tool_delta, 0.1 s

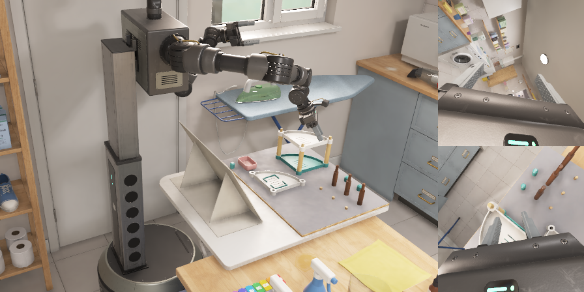R 465 927 1802, 52 85 -9, -17 0 -99, 44. L 189 612 2191, 95 -20 -22, -28 -84 -47, 110. Base. Camera 2010, 2 48 87, 100 -4 0

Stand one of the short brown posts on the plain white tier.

R521544521501502500500 L501500499 B500500500
